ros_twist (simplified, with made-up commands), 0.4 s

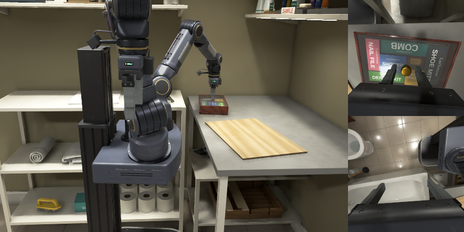R 67 -483 329, 0 0 -100, 0 100 0, 110. L 355 591 71, 0 0 -100, 1 100 0, 48. Base. Camera 177 -1148 531, -3 95 -32, 100 3 1

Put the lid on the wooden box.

right_twist: {linear: {x: 0.000, y: 0.000, z: 0.000}, angular: {x: 0.00, y: 0.00, z: 0.00}}
right_gripper: {position: 0.110}
left_twist: {linear: {x: -0.011, y: -0.014, z: 0.137}, angular: {x: 0.00, y: 0.00, z: 0.00}}
left_gripper: {position: 0.048}
cmd_vel: {linear: {x: 0.000, y: 0.000}, angular: {z: 0.000}}
